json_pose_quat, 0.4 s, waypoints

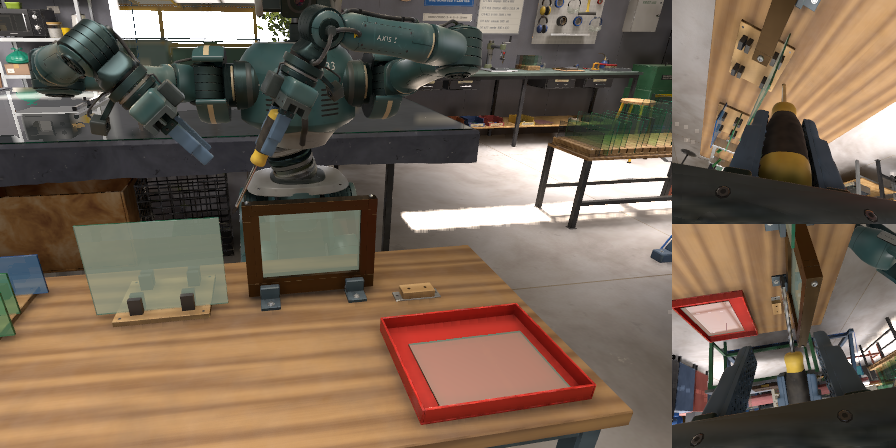R 453 -203 1096, -9 65 -76, -99 -14 1, 53. L 439 -99 1100, 0 -47 -88, 97 21 -11, 29. Base. Camera 1179 -112 1279, -90 17 -41, 18 98 1
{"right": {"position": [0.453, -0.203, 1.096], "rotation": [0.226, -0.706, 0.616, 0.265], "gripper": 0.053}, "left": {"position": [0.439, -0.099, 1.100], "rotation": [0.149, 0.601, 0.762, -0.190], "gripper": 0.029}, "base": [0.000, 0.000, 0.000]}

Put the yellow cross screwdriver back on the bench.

{"right": {"position": [0.475, -0.137, 1.103], "rotation": [0.228, -0.706, 0.616, 0.265]}, "left": {"position": [0.451, -0.088, 1.091], "rotation": [0.101, 0.323, 0.893, -0.298], "gripper": 0.001}}
